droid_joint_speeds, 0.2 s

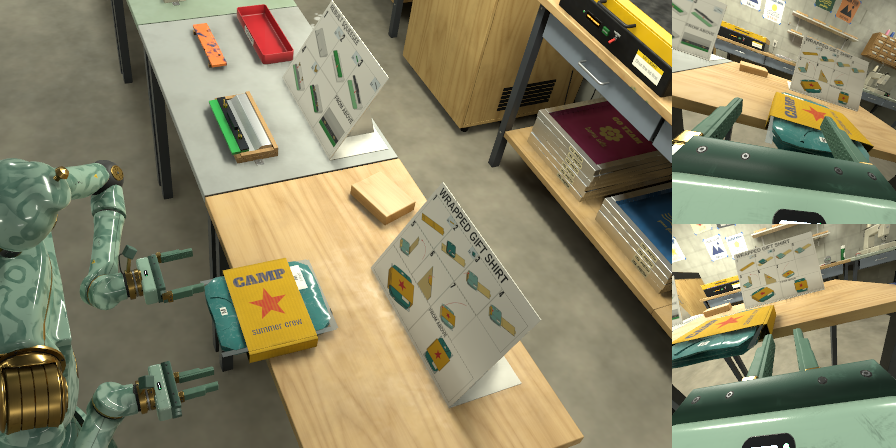R joints -3 26 -49 128 -61 -66 -82, 416 -131 41, 100 -2 -1, -2 -100 -1, 27. L joints 68 38 -117 132 -1 -134 -22, 451 141 79, 100 -2 1, -2 -100 9, 110. Torso joints 240. Base. Camera 228 -954 1409, 32 61 -72, 92 -37 10

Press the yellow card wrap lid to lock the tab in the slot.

[-0.24, 0.26, 0.03, 0.28, -0.11, -0.03, 0.10, 0.62, -0.01, 0.09, -0.02, 0.13, -0.04, -0.04, -0.02, 0.00, 0.000, 0.000, 0.000, 0.00]
